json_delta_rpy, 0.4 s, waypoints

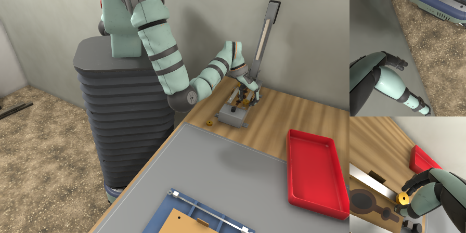R 422 -228 841, 0 0 -100, 65 -76 0, 29, tips 13 19 104, 20 60 106, 5 60 105. L -103 383 500, -68 30 -67, -70 0 71, 81, tips 13 10 103, 18 -89 104, 3 -89 105. Base. Camera -2 -906 1366, 15 75 -64, 98 -17 3

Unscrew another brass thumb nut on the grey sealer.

{"right": {"position": {"x": -0.1, "y": -0.3, "z": -0.5}, "rotation": {"roll": -0.2, "pitch": 0.1, "yaw": 1.6}, "grip": 0.23, "thumb": {"thumb_x": 0.0, "thumb_y": 5.0, "thumb_z": 0.0}, "index": {"index_x": 0.0, "index_y": -6.0, "index_z": -1.0}, "middle": {"middle_x": 0.0, "middle_y": -5.0, "middle_z": 0.0}}, "left": {"position": {"x": 0.1, "y": -0.3, "z": 0.2}}, "base": {"forward": 0.1, "left": 0.1, "turn_left": 0.0}}
